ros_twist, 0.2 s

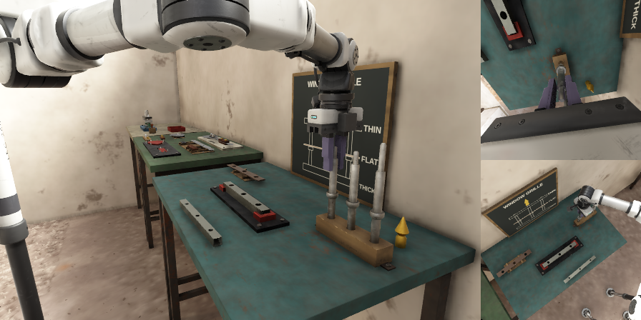R 781 -144 163, 1 -1 -100, 100 -1 1, 19. Base. Camera 340 -611 323, 41 88 -23, 90 -43 -2

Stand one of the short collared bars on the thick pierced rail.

twist: {linear: {x: 0.000, y: 0.000, z: 0.000}, angular: {x: 0.00, y: 0.00, z: 0.00}}
gripper: {position: 0.000}
cmd_vel: {linear: {x: 0.000, y: 0.000}, angular: {z: 0.00}}
